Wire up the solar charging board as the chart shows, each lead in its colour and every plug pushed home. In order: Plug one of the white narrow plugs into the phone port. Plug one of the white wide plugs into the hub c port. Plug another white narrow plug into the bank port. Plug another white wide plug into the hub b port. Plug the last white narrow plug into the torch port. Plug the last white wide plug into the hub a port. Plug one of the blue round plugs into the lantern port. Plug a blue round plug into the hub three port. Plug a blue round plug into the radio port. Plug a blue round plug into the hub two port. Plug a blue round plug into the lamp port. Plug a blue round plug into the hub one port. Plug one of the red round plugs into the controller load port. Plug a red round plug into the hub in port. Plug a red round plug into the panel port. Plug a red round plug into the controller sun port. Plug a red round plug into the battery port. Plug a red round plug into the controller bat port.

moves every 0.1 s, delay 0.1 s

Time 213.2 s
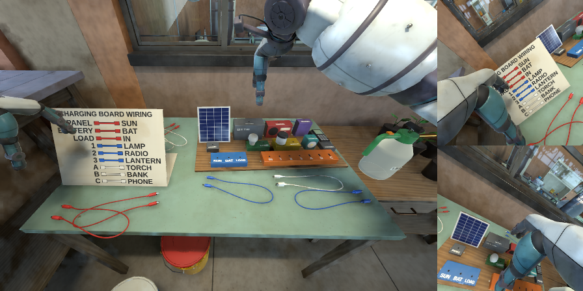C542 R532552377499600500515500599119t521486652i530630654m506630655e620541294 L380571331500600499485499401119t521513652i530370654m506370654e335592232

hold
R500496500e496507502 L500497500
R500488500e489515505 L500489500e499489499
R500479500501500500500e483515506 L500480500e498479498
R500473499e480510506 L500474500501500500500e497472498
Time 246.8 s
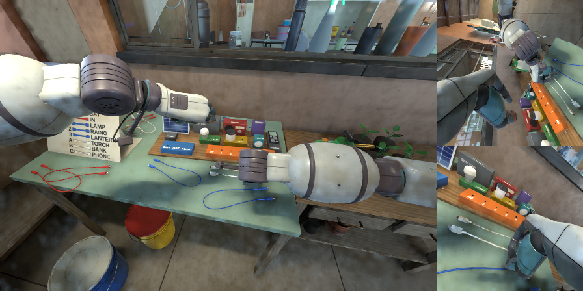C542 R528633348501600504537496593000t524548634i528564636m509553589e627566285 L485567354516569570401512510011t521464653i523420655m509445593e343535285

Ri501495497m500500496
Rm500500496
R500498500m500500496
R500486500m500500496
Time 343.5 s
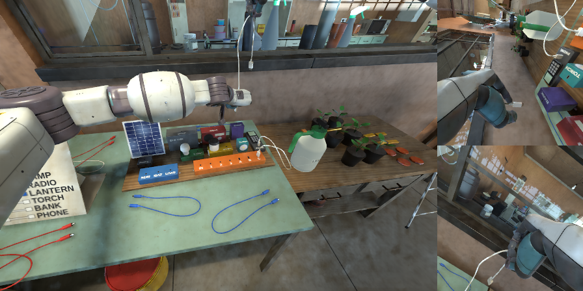C542 R529505427494596529481470594000t524549634i528565636m509556579e601503301 L520589422488562578403511476011t521464653i523420655m509446593e397547328

Lt500499500
hold
hold
hold
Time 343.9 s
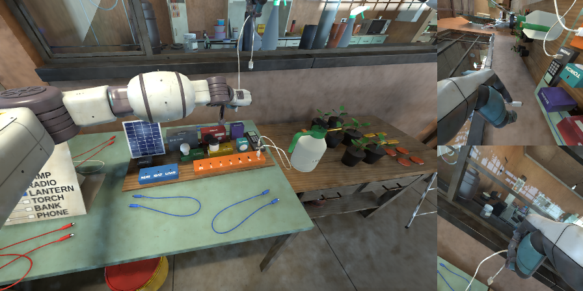C542 R529505427494596529481470594000t524549634i528565636m509556579e601503301 L520589422488562578403511476010t521463653i523420655m509446593e397547328

hold
hold
L500500498
L501501496
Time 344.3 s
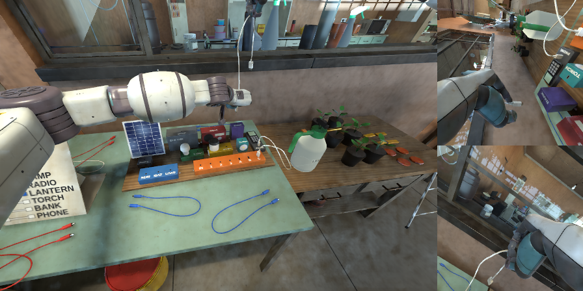C542 R529505427494596529481470594000t524549634i528565636m509556579e601503301 L520589422488562578403511476010t521463653i523420655m509446593e397547328

hold
hold
hold
hold
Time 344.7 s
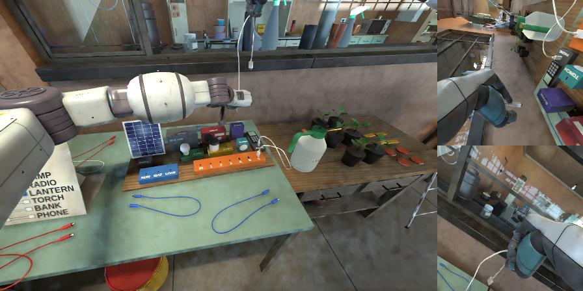C542 R529505427494596529481470594000t524549634i528565636m509556579e601503301 L520589421488562578403511477010t521463653i523420655m509446593e396547328

hold
Lt500497500i500503500
L501500500t500495500i500504500
hold
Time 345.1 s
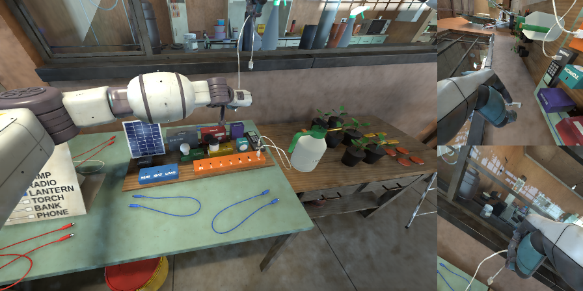C542 R529505427494596529481470594000t524549634i528565636m509556579e601503301 L520589421488562578403511476006t521461653i523422655m509446593e397547328

L502500500t500496500i500504500
L502500500t500496500i500504500
L502500500t500496500i501504500
Lt500496500i501505500
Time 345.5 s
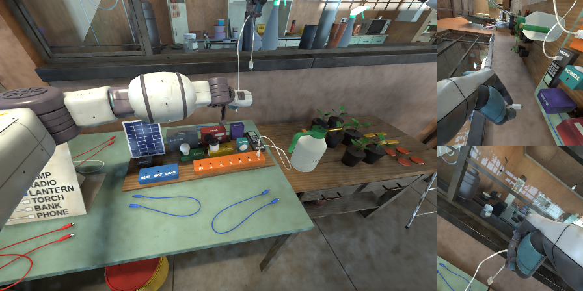C542 R529505427494596529481470594000t524549634i528565636m509556579e601503301 L521589421488562578403511476000t521456653i524426655m509446593e397547328

Lt500496500i501504500
Lt500496500i500504500
Lt500496500i500503500
Lt500498499i500503499m500500499
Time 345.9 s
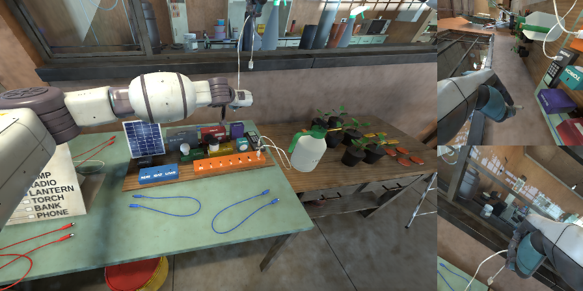C542 R529505427494596529481470594000t524549634i528565636m509556579e601503301 L521589421488562578403511476000t521453654i524430655m509446593e397547328

Lt501495498i501506498m500500497
R501502501 L501501501t501489496i502511496m500501496
R503513503 L502508504499502499500t501489497m500500496
R505526506 L504517507497504497500m500500496
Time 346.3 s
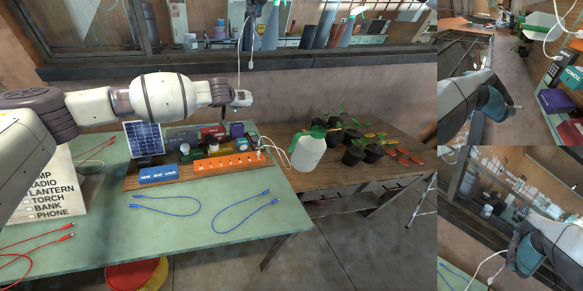C542 R529506428494596529481470594000t524549634i528565636m509556579e601503301 L521590421488562578403511477000t521452653i525432655m509446590e397547328

R506535508 L504523509496506496500m500500496e501504500
R505536508 L504524508495506496500t501493498i501507498m500500496
R503528505 L501521506496506496500t501494498i501506498m500500496
R501521501e505510500 L500518502496505496500t501495499i501505499m500500496
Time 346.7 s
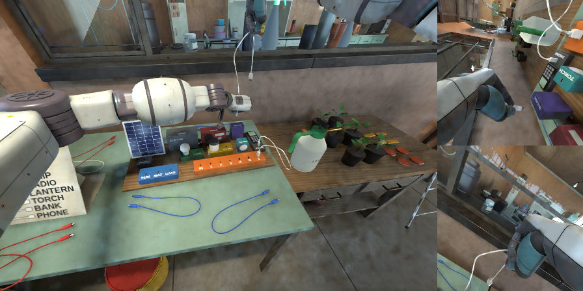C542 R531519430494596529481471594000t524549634i528565636m509556579e604510301 L523599424497567574402514483000t521451653i525431655m509446585e398549328

R500513500e504505499 L499513501497503497500m500499498
R500510500e503504499 L499509500498502498500t501496499
R501506500e502502499 L500506500m500500501
L500503500500501500500
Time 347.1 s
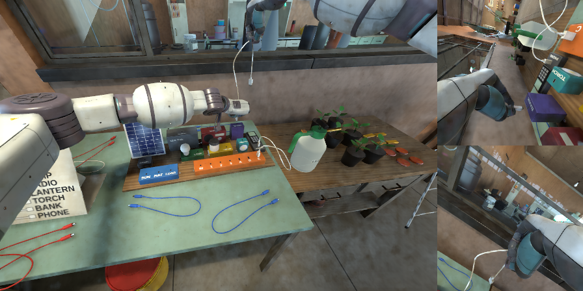C542 R531525431494596529481470594000t524549634i528565636m509556579e606513302 L523605425503570572402518487000t521452654i525432655m509445582e398551328

hold
hold
R499500499
hold
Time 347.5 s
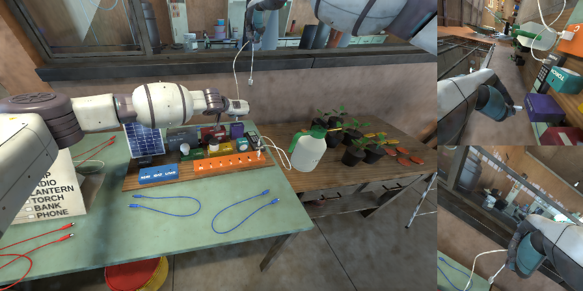C542 R531525431494596529481470594000t524549634i528565636m509556579e606513301 L523604425503569572402517487000t521452654i525432655m509446583e398550328

hold
hold
hold
L501501499498498499500
L501502499497495499500
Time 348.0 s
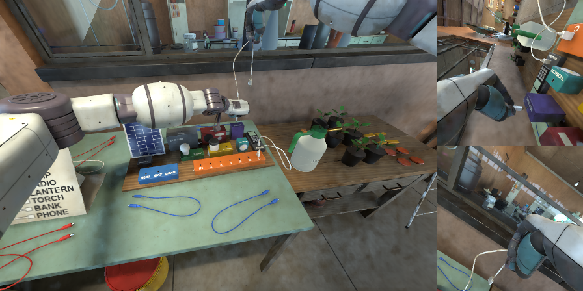C542 R531525431494596529481470594000t524549634i528565636m509556579e606513301 L523604425503569572402517487000t521452654i525432655m509446583e398550328

L501503499496494499500
L501503499496494499500
L501502499497495499500
L501501499498496500500
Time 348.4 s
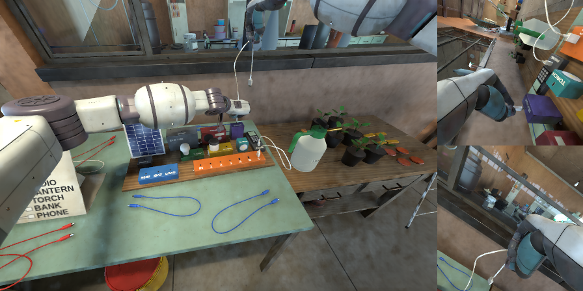C542 R531525431494596529481470594000t524549634i528565636m509556579e606513301 L523605424499573568404518479000t521452654i525432655m509446583e399552328

L500501500499497500500
L501502501
L501503502
L501503503
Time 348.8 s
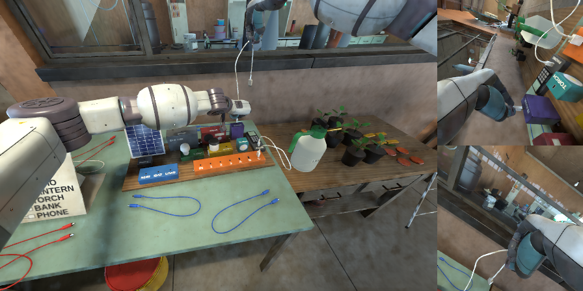C542 R531525431494596529481470594000t524549634i528565636m509556579e606513302 L523606424497574567405518475000t521452654i525432655m509446583e401554329

L501503503
L501503502
L501503501
L500504500500500499500t501494498i501506498
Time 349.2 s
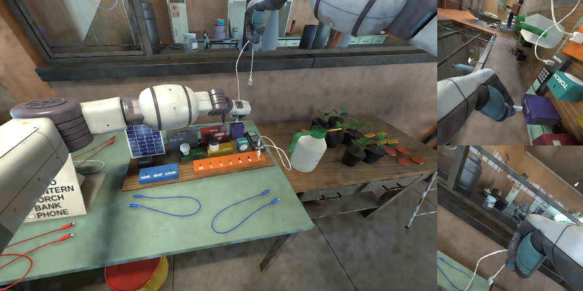C542 R531525431494596529481470594000t524549634i528565636m509556579e606513302 L524607425497574567405518475000t521452653i525432655m509446583e401554329

L498504499500500498500t501493498i501507498
L497505498500500497500m500499499
hold
Lm500500501
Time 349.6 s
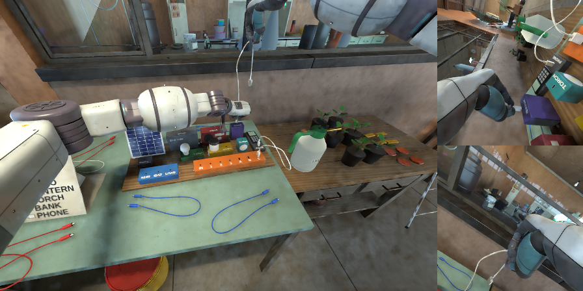C542 R531525431494596529481470594000t524549634i528565636m509556579e606513302 L524607425498574567405520475000t520451653i525431655m509445583e400556328

hold
hold
L499503500
L498504501498500500500m500500501
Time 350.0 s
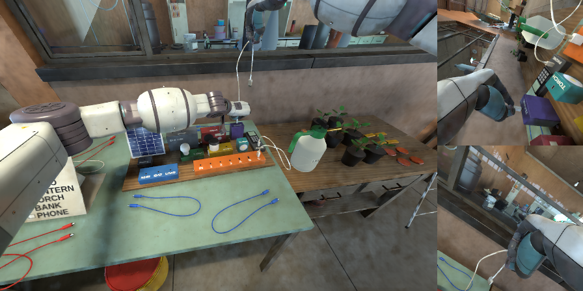C542 R531525431494596529481470594000t524549634i528565636m509556579e606513302 L524608424499574567405521475000t520451653i525431655m509445583e400556328

L498505503495500498500
L498507504495500497500m500500501
L498509503m500500501
L498510502499500499500
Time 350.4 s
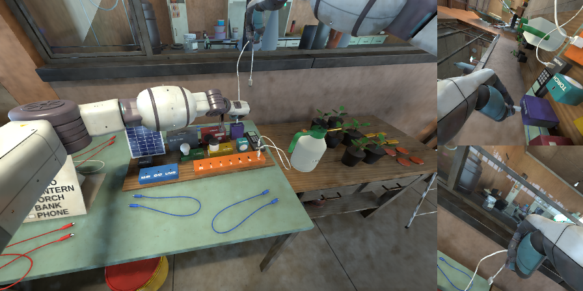C542 R531525431494595529481470594000t524549634i528565636m509556579e606513302 L523608425501577564406522474000t520451653i525431655m509445584e400555328

L498511502499500499500
L497512502
L497512502499500499500
L497512502500499499500
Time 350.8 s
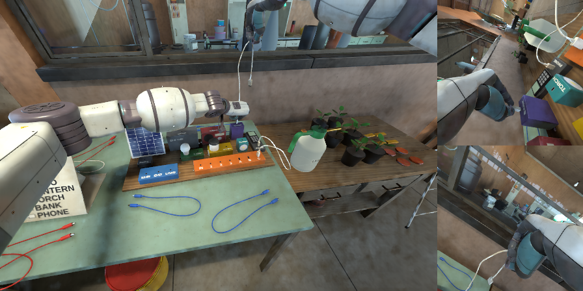C542 R531525431494595529481470594000t524549634i528565636m509556579e606513302 L523609425503577564406524475000t519450653i525430656m509445585e399556328

L497511502500499498500
L498508502
L499507503499500502500
L500506503498500504500e506488504
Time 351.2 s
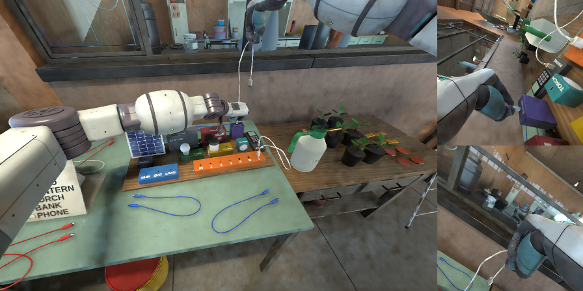C542 R531525431494595529481470594000t524549634i528565636m509556579e606513302 L523610425504577564407527474000t519449653i525430656m509445585e398559327

hold
L499506502499500502500
L498507502
hold
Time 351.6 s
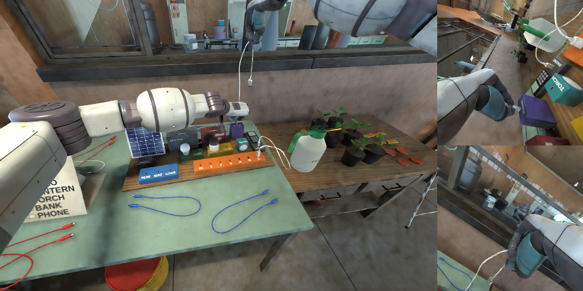C542 R531525431494595529481470594000t524549634i528565636m509556579e606513302 L523610425502578563406524474000t519450653i525430656m509445585e400556328

hold
L499505502
L499504502
hold
L498504502
hold
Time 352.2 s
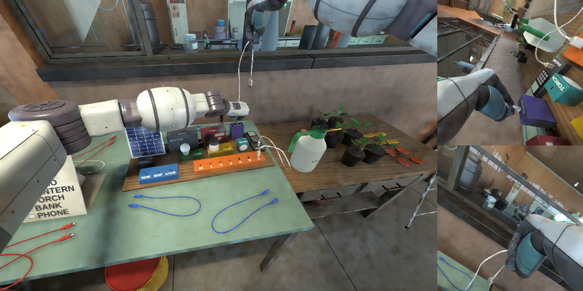C542 R531525431494595529481470594000t524549634i528565636m509556579e606513302 L523609425502578563406523474000t519450653i525430656m509445585e400555328

hold
L500501501500500500500
hold
hold
hold
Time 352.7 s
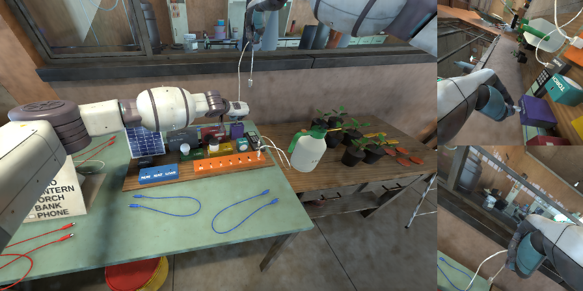C542 R531525431494596529481470594000t524549634i528565636m509556579e606513302 L523609425502578563406523474000t520450653i525431656m509445585e400555328

hold
L500500500
hold
hold
hold
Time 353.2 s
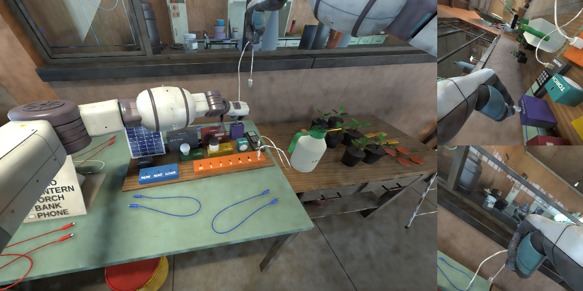C542 R531525431494596529481470594000t524549634i528565636m509556579e606513301 L523609424502578563406523474000t520450653i525431656m509445585e400555328

Lt502495499i500507498m500500501
Lt502501500i500501499m500500503
Lt502510500i499492499m500500506
Lt502513500i499488499m500500507
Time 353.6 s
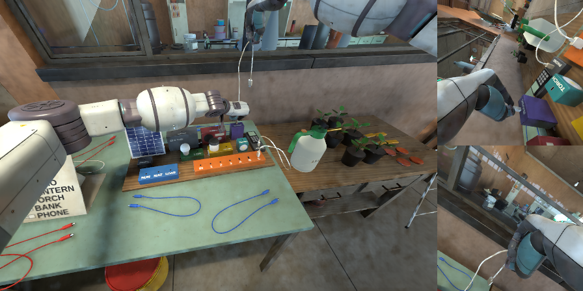C542 R531525431494596529481470594000t524549634i528565636m509556579e606513302 L523609424502578563406523474000t520452653i525431655m509445587e400555328

Lt501513500i498488500
Lt500507500i499494500
Lt500502500
hold
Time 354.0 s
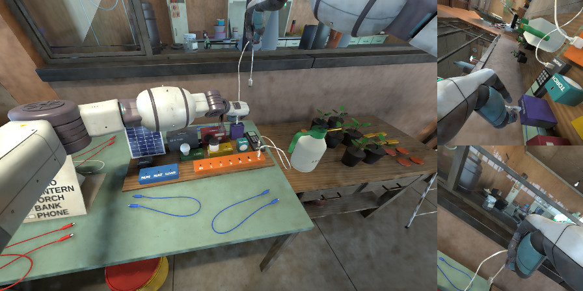C542 R531525431494596529481470594000t524549634i528565636m509556579e606513302 L523609424502578563406523474012t521465653i523420655m509445593e400555328

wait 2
L500498498
L499491492
R500503496499501500500 L498484483
R499509486498502500500 L500478473
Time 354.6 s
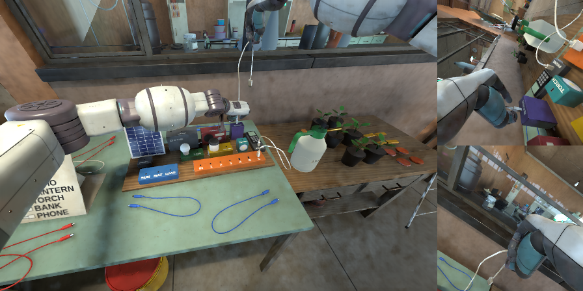C542 R531525431494596529481471594000t524549634i528565636m509556579e606513301 L523607422502578563406523474012t521465653i523420654m509445593e399555328

R498516475496504500500 L503477464500501501500
R498523466494505500500 L505480458502502502500e485493494
R497527461493506500500 L506485455503504503500e488494495
R497530458492507499500e517501489 L506489454503505504500e488494495
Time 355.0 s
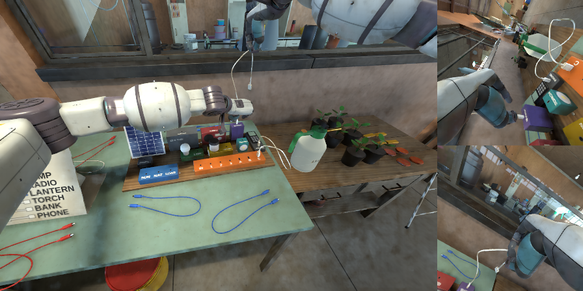C542 R530533420496597524487476596000t524549634i528565636m509556579e611514299 L524599408502576565405522477012t521465653i523420654m509445593e393553326

R497530457492507499500e515500489 L507490454503506504500e491494496
R497530456492507499500e514501490 L508491454504506504500e493495497
R497530456491507500500e512504492 L508492454504505504500e493496497
R497529458492507500500e509503494 L508493457503505504500
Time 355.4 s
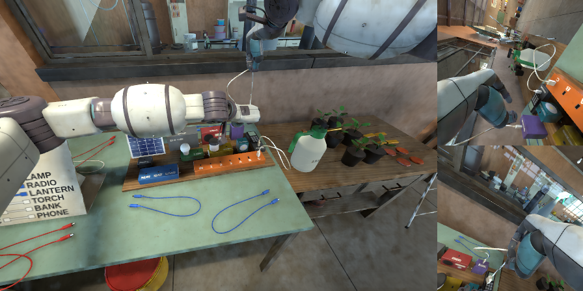C542 R529545402498599515496485599000t524549634i528565636m509556579e618515294 L527594389503572569403518485012t521465653i523420654m509445593e388551324

R497526462492506499500 L507494461502505504500
R497525466493506499500 L506496466502504504500
R497521471494505499500 L505496471502503503500
R498518476494504499500 L504496476502503502500
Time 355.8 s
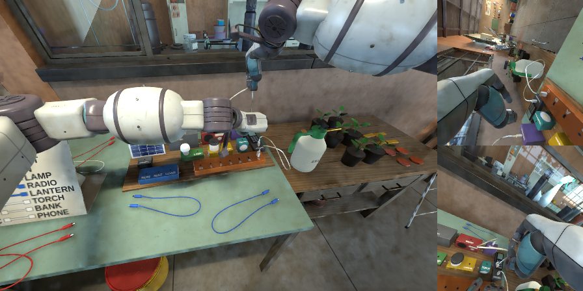C542 R527556386499600506505494600000t524549634i528565636m509556579e622518291 L529592374504570572401514492012t521465653i523420654m509445593e387550323

R499514480495503500500 L503497482
R499511484496502500500e502499498 L502499491500501501500
R499508489497502500500
R499503495
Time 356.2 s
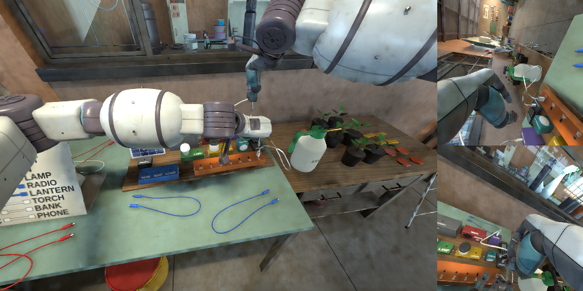C542 R527561378500600501509500600000t524549634i528565636m509556579e623519290 L530590368505569573401512495012t521465653i523420654m509445593e387550323

hold
R500500500
hold
hold
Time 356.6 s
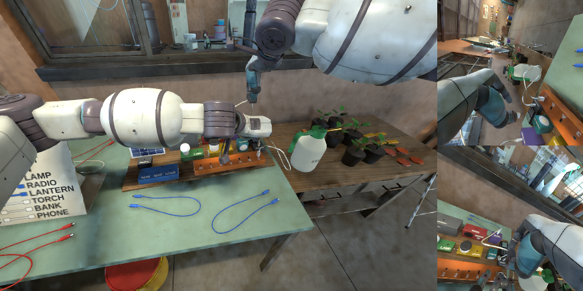C542 R527562377499600499510501599000t524549634i528565636m509556579e623518290 L530590368505569572401512495012t521465653i523420654m509445593e387549323

hold
hold
hold
hold
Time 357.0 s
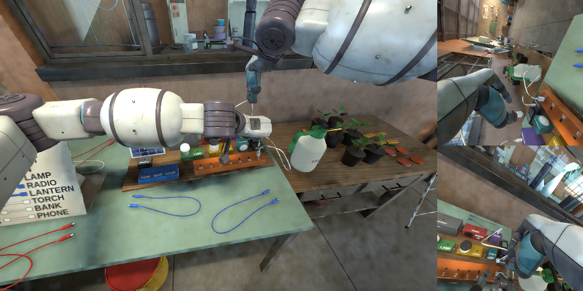C542 R527562377499600499510501599000t524549634i528565636m509556579e623518290 L530590368505569572401512495012t521465653i523420654m509445593e387549323

hold
hold
hold
hold
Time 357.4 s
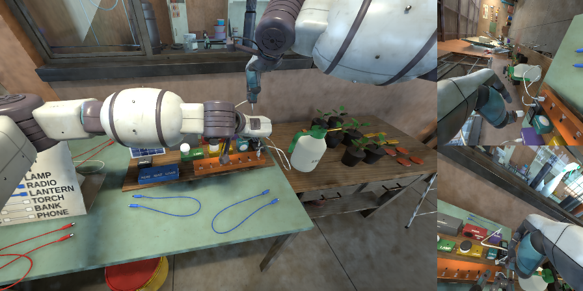C542 R527562377499600499510501599000t524549634i528565636m509556579e623518290 L530590368505569572401512495012t521465653i523420654m509445593e387549323

hold
hold
hold
hold
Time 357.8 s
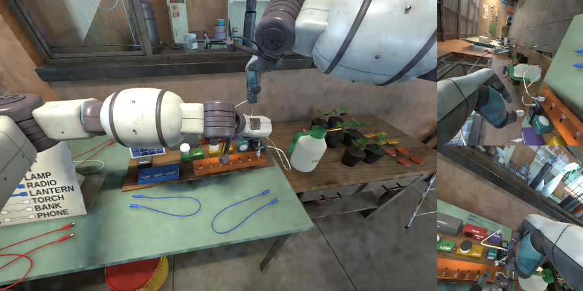C542 R527562377499600499510501599000t524549634i528565636m509556579e623518290 L530590368505569572401512495012t521465653i523420654m509445593e387549323

hold
hold
hold
hold
